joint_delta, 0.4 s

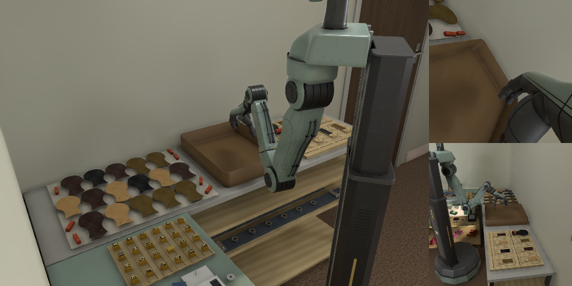R joints 54 13 131 -3 -101 -28, 364 -418 162, -17 -30 -94, 82 -57 4, 99, tips 20 -3 148, 31 115 150, 8 115 150, -14 48 80. Torso joints 616. Base. Camera 32 1090 879, 27 -85 -45, -96 -29 -2

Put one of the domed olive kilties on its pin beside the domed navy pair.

R498500500499501501501t500500500i500500500m500499500r500500500 B500500571
